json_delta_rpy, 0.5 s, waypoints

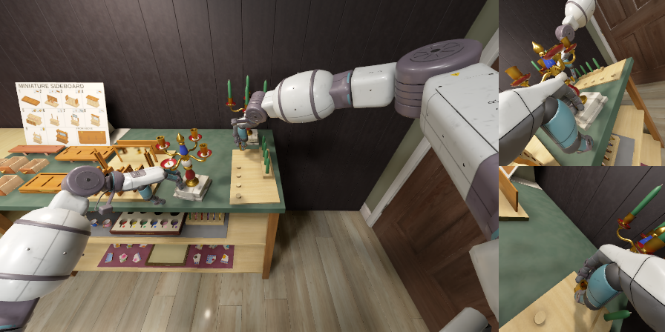R 911 -307 79, 0 0 -100, 100 3 0, 15, tips 22 41 153, 33 76 154, 9 76 154. L 770 41 43, 13 -34 -93, -30 88 -36, 61, tips 22 -17 153, 30 -99 154, 6 -99 154. Base. Head -24 40. Camera 218 -35 561, 70 -32 -64, -41 -91 0

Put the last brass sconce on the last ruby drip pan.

{"right": {"position": {"x": -39.4, "y": 71.1, "z": 91.1}, "rotation": {"roll": -0.1, "pitch": 0.3, "yaw": 10.2}, "grip": 0.00, "thumb": {"thumb_x": 1.0, "thumb_y": 14.4, "thumb_z": -3.9}, "index": {"index_x": -1.0, "index_y": -6.5, "index_z": -1.5}, "middle": {"middle_x": -0.2, "middle_y": -7.1, "middle_z": -3.0}}, "left": {"position": {"x": -0.8, "y": 0.2, "z": -16.4}, "rotation": {"roll": 2.0, "pitch": 1.7, "yaw": -0.2}, "grip": 0.48, "thumb": {"thumb_x": 0.0, "thumb_y": 0.6, "thumb_z": 0.0}, "index": {"index_x": 0.0, "index_y": -0.2, "index_z": 0.0}, "middle": {"middle_x": 0.5, "middle_y": 8.1, "middle_z": 0.8}}, "base": {"forward": -0.1, "left": 0.0, "turn_left": 0.0}}
